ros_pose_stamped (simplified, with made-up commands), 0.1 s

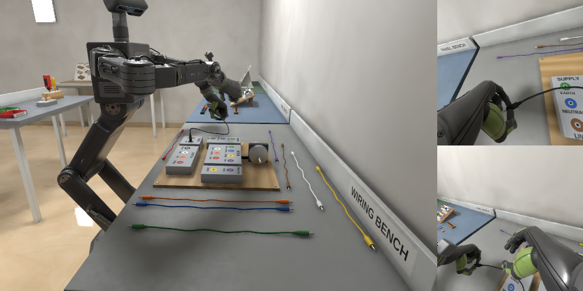R 483 -53 218, -18 67 -72, 95 30 4, 22, tips 15 28 124, 24 65 126, 6 65 125, -10 40 66, -22 39 59. L 431 94 80, -6 -30 -95, -86 -46 20, 0, tips 17 -36 106, 19 -56 107, 6 -43 64, -10 -41 57, -21 -40 52. Base. Camera 516 -1204 407, -6 94 -33, 100 6 0
right_pose: {position: {x: 0.4827, y: -0.0525, z: 0.2180}, orientation: {x: -0.544, y: -0.751, z: -0.237, w: 0.290}}
right_gripper: {position: 0.0221}
right_thumb: {thumb_x: 0.0151, thumb_y: 0.0281, thumb_z: 0.1244}
right_index: {index_x: 0.0238, index_y: 0.0654, index_z: 0.1257}
right_middle: {middle_x: 0.0060, middle_y: 0.0651, middle_z: 0.1254}
right_ring: {ring_x: -0.0098, ring_y: 0.0399, ring_z: 0.0664}
right_little: {little_x: -0.0215, little_y: 0.0393, little_z: 0.0591}
left_pose: {position: {x: 0.4306, y: 0.0936, z: 0.0800}, orientation: {x: 0.854, y: -0.496, z: 0.052, w: 0.148}}
left_gripper: {position: 0.0000}
left_thumb: {thumb_x: 0.0172, thumb_y: -0.0356, thumb_z: 0.1059}
left_index: {index_x: 0.0186, index_y: -0.0565, index_z: 0.1074}
left_middle: {middle_x: 0.0064, middle_y: -0.0435, middle_z: 0.0640}
left_ring: {ring_x: -0.0096, ring_y: -0.0409, ring_z: 0.0575}
left_little: {little_x: -0.0213, little_y: -0.0403, little_z: 0.0522}
base: {forward: 0.0000, left: 0.0000, turn_left: 0.000}

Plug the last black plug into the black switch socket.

right_pose: {position: {x: 0.4790, y: -0.0220, z: 0.2279}, orientation: {x: -0.543, y: -0.751, z: -0.236, w: 0.292}}
right_gripper: {position: 0.0223}
right_thumb: {thumb_x: 0.0152, thumb_y: 0.0280, thumb_z: 0.1244}
right_middle: {middle_x: 0.0060, middle_y: 0.0653, middle_z: 0.1255}
right_ring: {ring_x: -0.0098, ring_y: 0.0400, ring_z: 0.0667}
right_little: {little_x: -0.0214, little_y: 0.0393, little_z: 0.0591}
left_pose: {position: {x: 0.4423, y: 0.0701, z: 0.1039}, orientation: {x: 0.820, y: -0.526, z: 0.072, w: 0.215}}
left_thumb: {thumb_x: 0.0184, thumb_y: -0.0440, thumb_z: 0.1013}
left_index: {index_x: 0.0205, index_y: -0.0479, index_z: 0.1030}
left_middle: {middle_x: 0.0064, middle_y: -0.0443, middle_z: 0.0627}
left_ring: {ring_x: -0.0104, ring_y: -0.0416, ring_z: 0.0568}
left_little: {little_x: -0.0210, little_y: -0.0402, little_z: 0.0522}
